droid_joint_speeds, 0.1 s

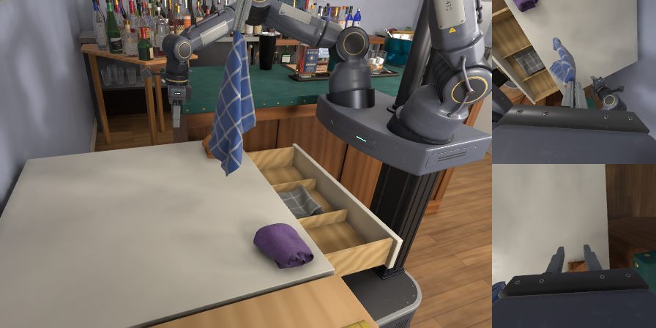R joints 23 63 35 60 -57 66 29, 639 -276 912, 8 -1 -100, -17 -99 0, 37. L joints -31 41 15 61 -29 80 103, 522 -62 1215, 22 -10 -97, 82 -52 24, 2. Torso joints 583. Base. Camera 837 680 1301, -37 -79 -49, -91 41 4

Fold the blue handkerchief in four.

[0.00, 0.00, 0.00, 0.00, 0.00, 0.00, 0.00, 0.66, 0.00, 0.00, 0.00, 0.00, 0.00, 0.00, 0.00, 1.00, 0.000, 0.000, 0.000, 0.00]
